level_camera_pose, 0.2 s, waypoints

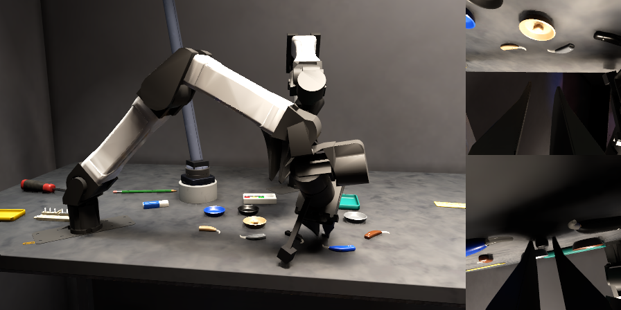R 176 308 745, 36 65 67, -87 -3 50, 19. L 96 217 836, -55 68 -48, 68 3 -73, 24. Camera 321, 0 20 98, 100 0 0
R544577436536565567413497550019 L524554459445568452568503427024

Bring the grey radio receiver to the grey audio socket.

R544577436537565567412500548019
